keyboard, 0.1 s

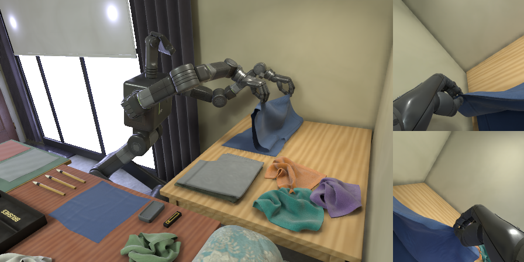R 286 396 1229, 29 95 -13, 87 -31 -37, 0, tips 16 49 121, 22 57 126, 4 54 124, -12 50 122, -27 52 109. L 496 461 1503, 33 93 -14, -86 36 37, 0, tips 17 -48 121, 22 -59 126, 3 -54 124, -13 -50 122, -27 -52 109. Base. Camera 1413, -3 40 92, 100 7 0

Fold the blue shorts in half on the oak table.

R> d12 r6 s8 L> d9 r2 s6 l1
